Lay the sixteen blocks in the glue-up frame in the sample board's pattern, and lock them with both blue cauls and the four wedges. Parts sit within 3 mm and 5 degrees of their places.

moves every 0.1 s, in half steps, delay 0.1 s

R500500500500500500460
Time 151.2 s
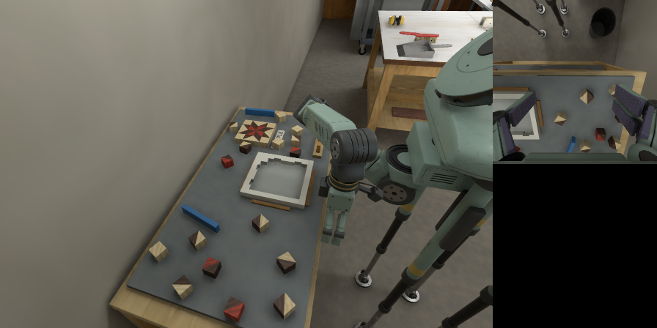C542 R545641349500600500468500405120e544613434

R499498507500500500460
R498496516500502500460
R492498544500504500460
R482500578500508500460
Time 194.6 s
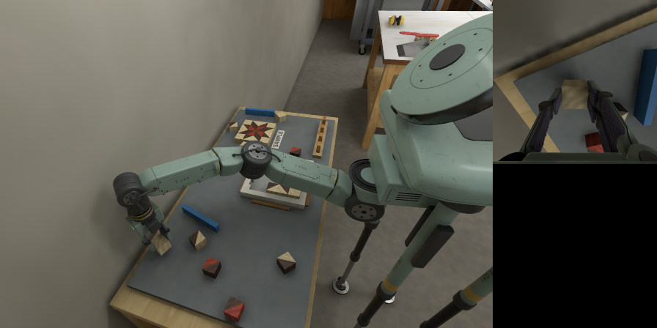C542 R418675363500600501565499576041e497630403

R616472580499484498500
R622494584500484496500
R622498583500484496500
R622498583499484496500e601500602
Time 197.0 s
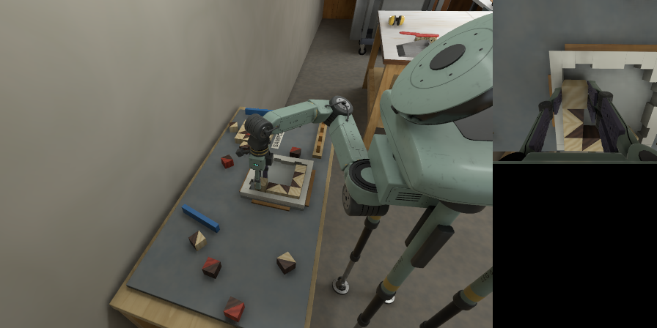C542 R500678422499600501532500595041e576634467

R503512497
R503506497
R501504497500500500510
R501500497500500500505
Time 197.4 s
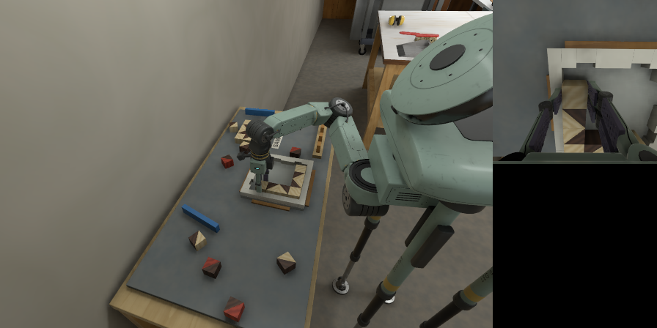C542 R501681421499600501532500595041e577637468

hold
hold
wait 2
R498476501
R495454493500500500508
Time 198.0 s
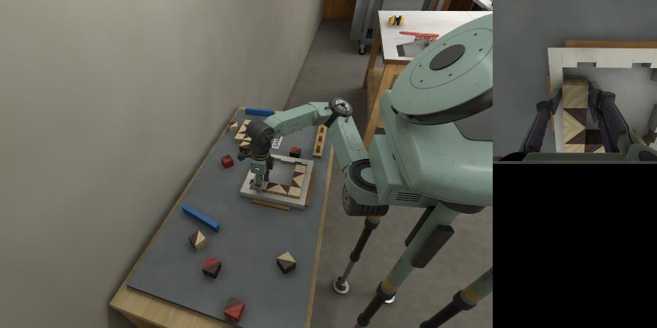C542 R501681421499600501532500595046e577637468

R484460470500502500500
R469478444
R449492411499502498500
R433498387500504500500
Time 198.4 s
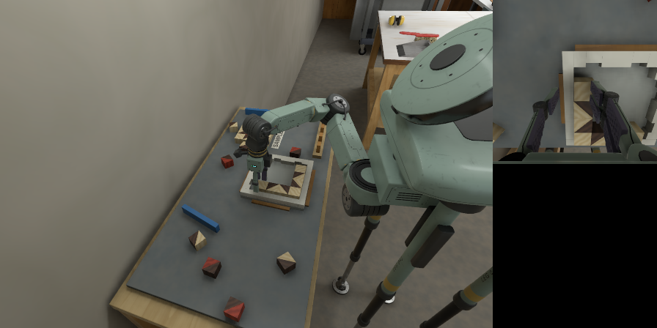C542 R497673415499600501533500595054e570631465

R427500372500504500500
R426500370498504501500e368478441
R425500368e359508434
R424504369498502501500e365512423
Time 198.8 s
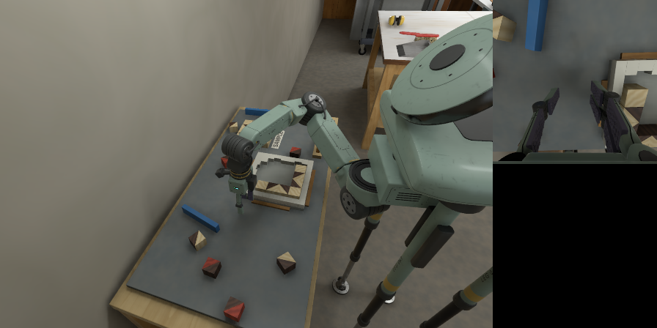C542 R483673389500600501535499594054e544623455

R424510369498504501500e379502409
R425514368
R431520377499504503500
R437524392
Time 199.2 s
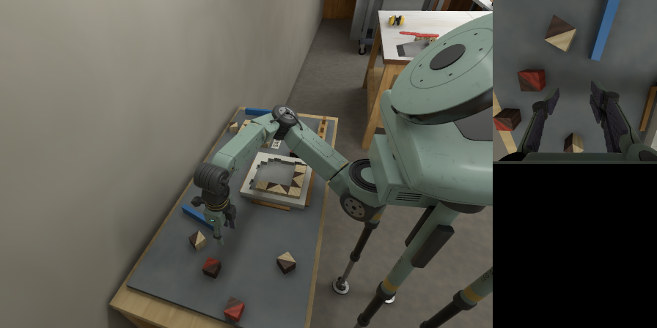C542 R468674362501600500537499593054e518623436

R455520425499502503500
R475512460
R490506487
hold
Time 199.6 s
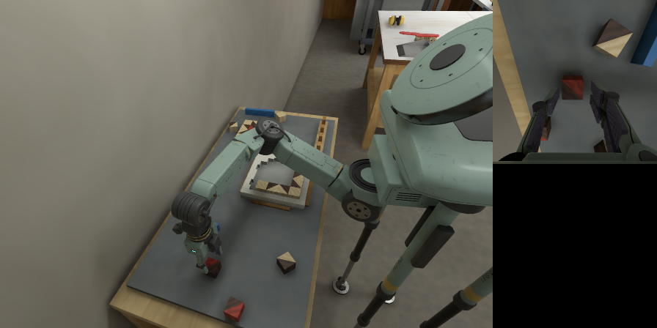C542 R459678345501600501538499592054e506624421

hold
hold
hold
hold
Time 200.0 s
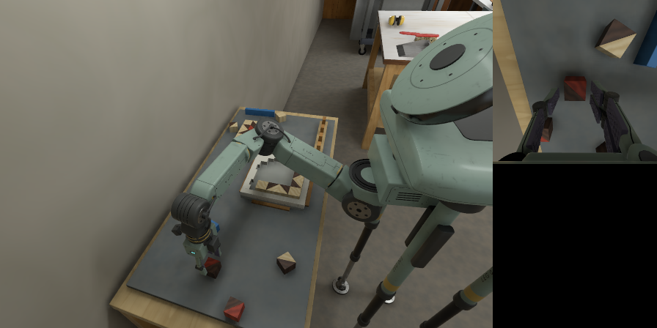C542 R458678344500600500539500592054e506625420

R500518500
R500534500500500500496
R498534501
R498520501500500500479
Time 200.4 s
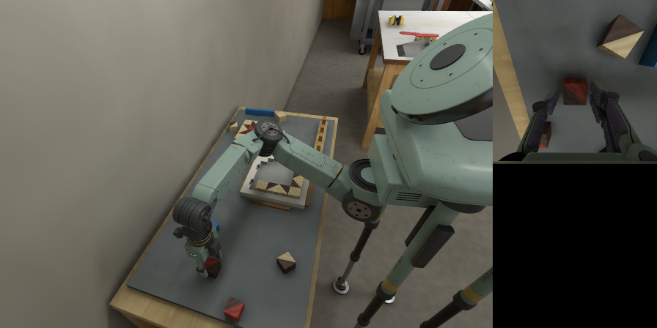C542 R458683344500600500539500592053e506626421

hold
hold
hold
R507476508500504500500
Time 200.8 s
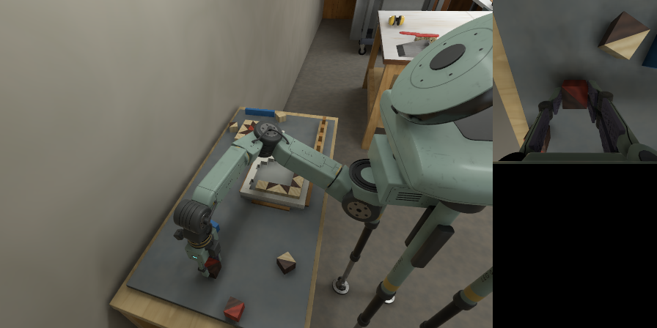C542 R458684344500600500538500592041e505627421

R517448521500512500500
R538424547500526500500e532488541
R558418576499540498500e553488567
R574442597499550498500e579480584
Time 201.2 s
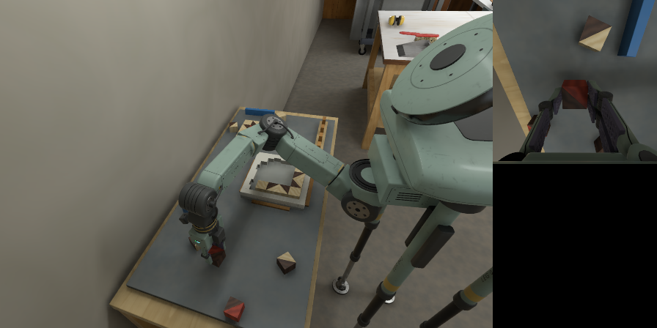C542 R464673351499600500551501586041e510624426

R584472606501556497500e599478590
R591490612501558497500e615484592
R589498615501558497500e622490584
R589500613501560497500e629496575
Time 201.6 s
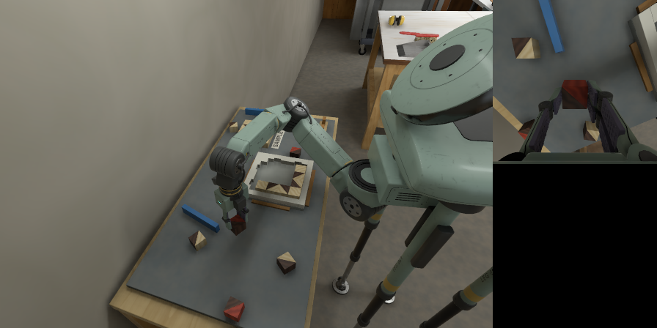C542 R478667371499600500577501563041e530620445

R588500611500560496500
R588500611499558496500
R589502613499560498500
R591506612501560497500
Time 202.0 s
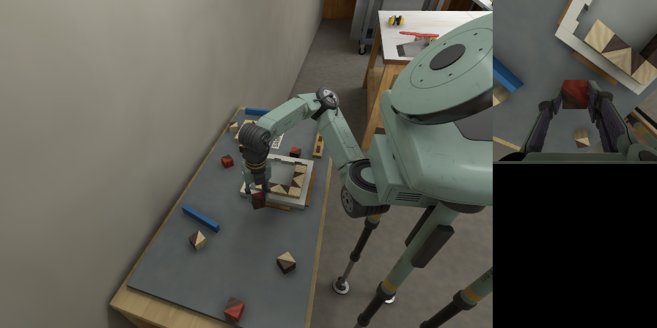C542 R499667398499600499598501520041e559621459

R588508611501558497500e650524513
R582510603501554497500e640524500
R570510588501546497500e623510485
R549508562501534497500e588502484
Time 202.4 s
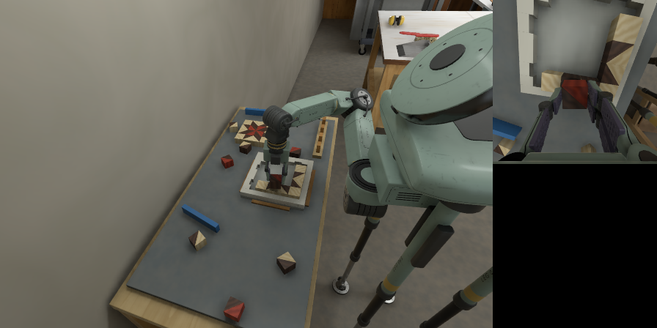C542 R517668420500600500598500479041e591625463

R526504533502518499500
R510502513
R501502504500502500500
R500500500
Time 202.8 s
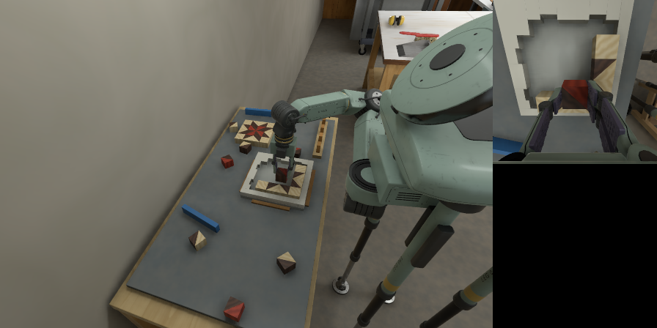C542 R522669427500600501595500468041e604626461

R500500500
R500502500
R500522500
R500542500499500498500
R500548500
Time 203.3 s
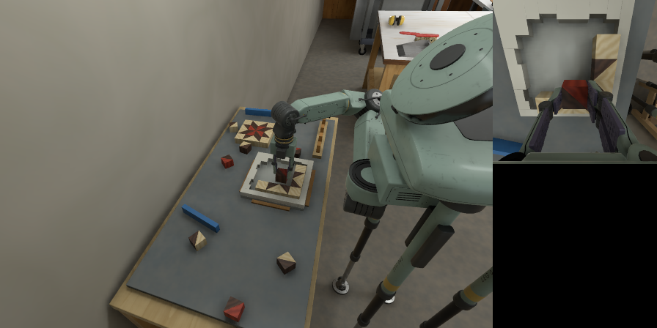C542 R522671427500600500595500467041e604626461

R500540500
R499526498
R499514498
R499504496
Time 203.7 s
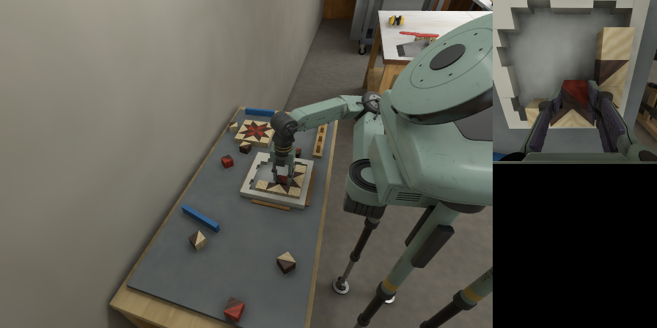C542 R522680427501600500595499467041e604630462

R499502496500500500510
R499500498500500500505
hold
hold
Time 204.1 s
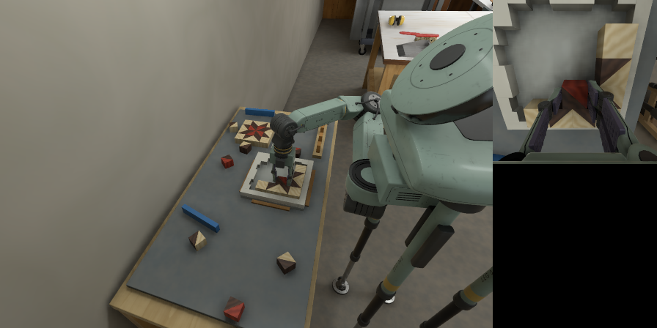C542 R521680426501600500595499467045e603630462

hold
hold
R500480500
R500462500500496500508
R499466498500484500500
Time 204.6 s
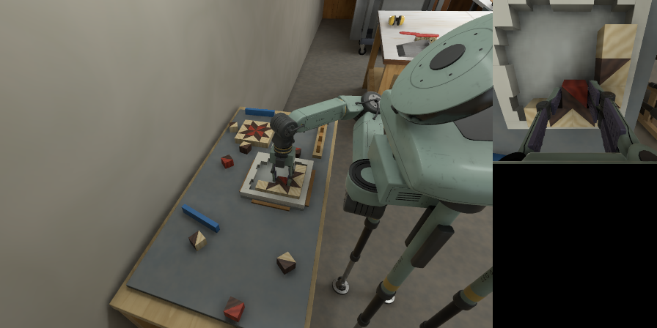C542 R521679426501600500595499467046e603629462

R499482496500468500500
R497494493500446500500
R499498492500430500500e483522511
R498500490500420500500e486514508
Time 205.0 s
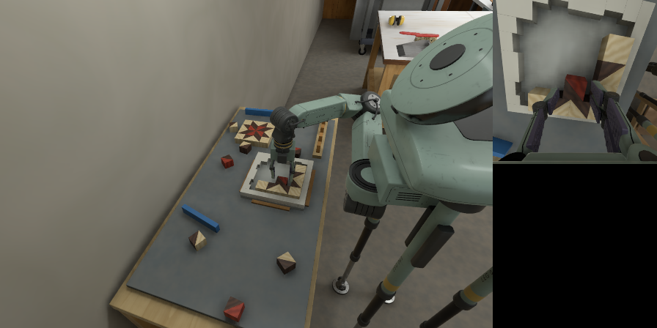C542 R521674425500600500599500490054e601630463

R496502489500418500500e488500503
R496502489500418500500e490498502
R498500490500418500500e487508505
R498500490500416500500e491504504
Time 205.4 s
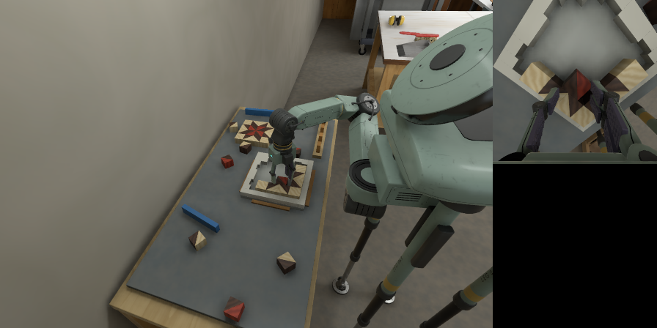C542 R520674423500600500588500547054e599631464

R496500489500418500500e489504504
R496500489500426500500e494494500
R496500491500434500500e493500503
R498502494500456500500e493508505
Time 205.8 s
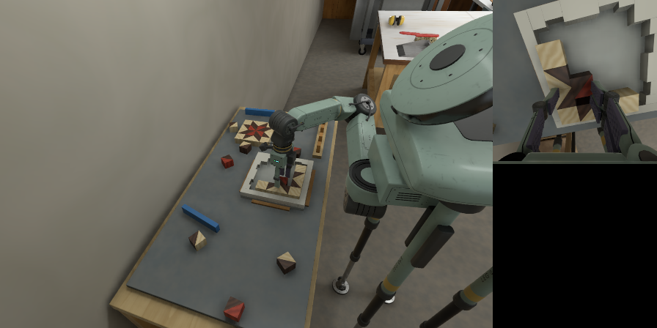C542 R520674421500600501547499588054e596632465

R499502498498476501500
hold
R500498500500498500500
hold
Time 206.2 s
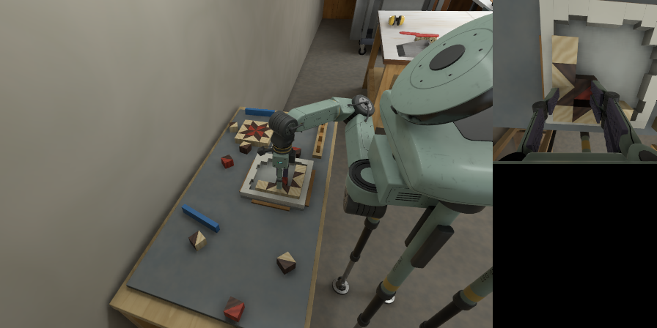C542 R520674420500600500526500597054e595634466

R500500500
hold
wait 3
R502500499
hold
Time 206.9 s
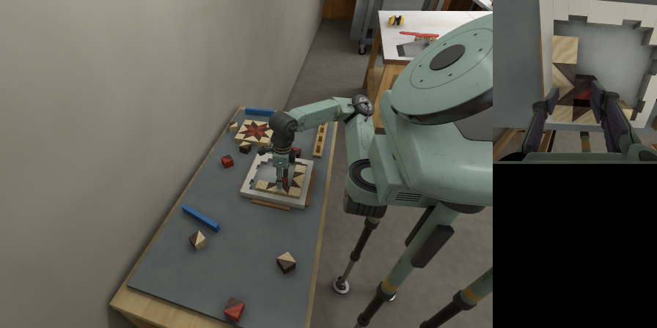C542 R520674420500600500526500596054e595634465

hold
hold
B499498499
B499493496
R501500502 B499485492
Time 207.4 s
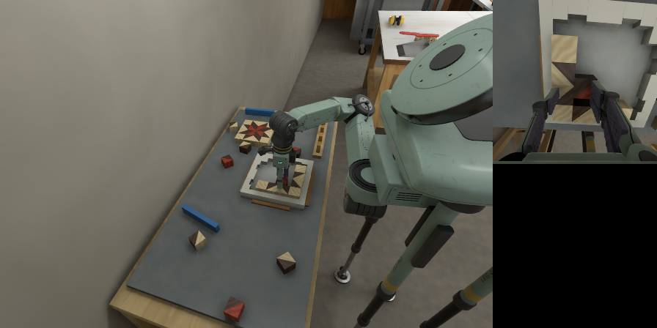C542 R520674420500600500526500596054e596634466

B498477488
B498470485
B497465482
B497462480
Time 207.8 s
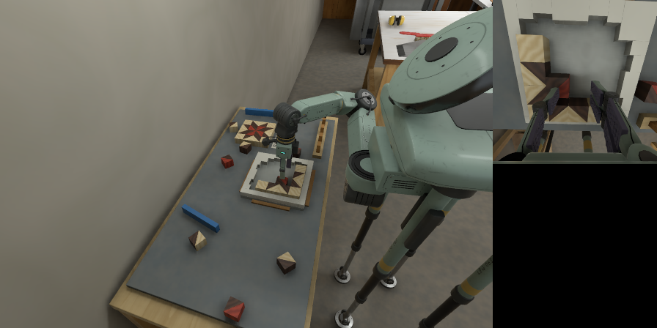C542 R524674433500600500529500596054e601634475

B496460479
B496461479
B497463481
B498467483
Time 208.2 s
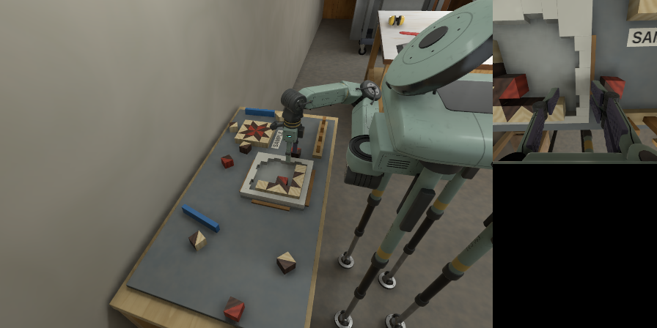C542 R534674458500600500536500593054e612634493

B498471485
B498478488
B498485492
B499494496
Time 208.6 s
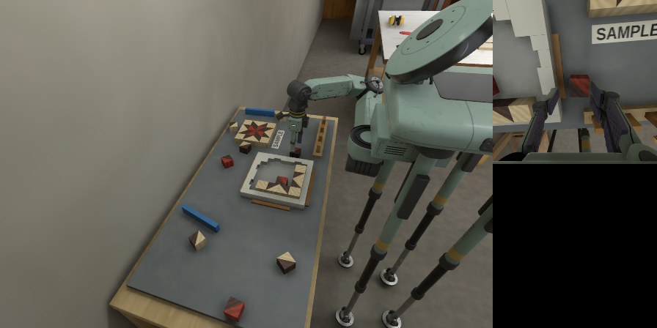C542 R540674472500600500539500592054e621634506

hold
hold
hold
hold
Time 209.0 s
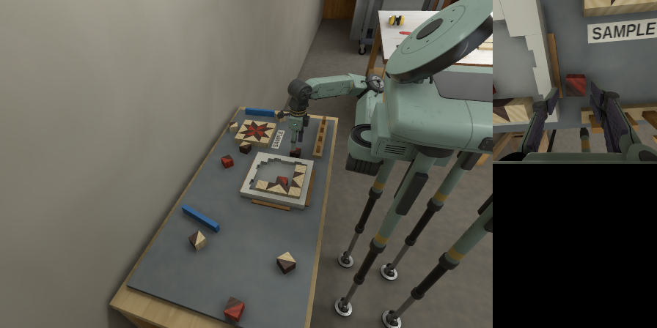C542 R541674474500600500540500592054e623634508

hold
hold
R501524502
R499546503
R498544501
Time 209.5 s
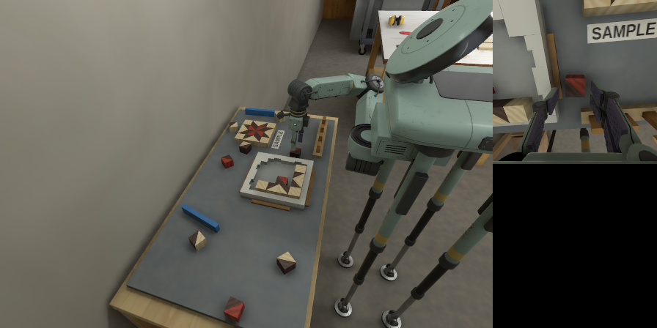C542 R541676474500600500540500592054e623634508

R500530500500500500496
R502520499
R500516500500500500480
hold
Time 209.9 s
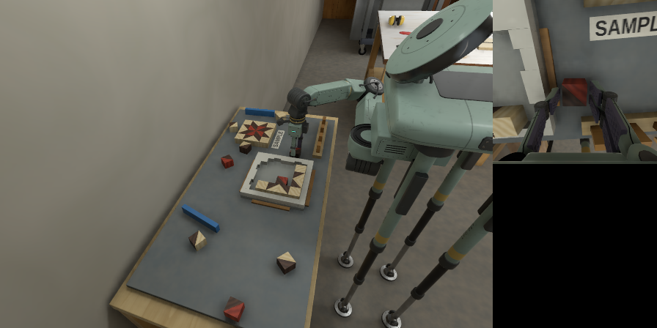C542 R541683475500600500540500592050e623638509

R500500500
hold
R500498500
hold
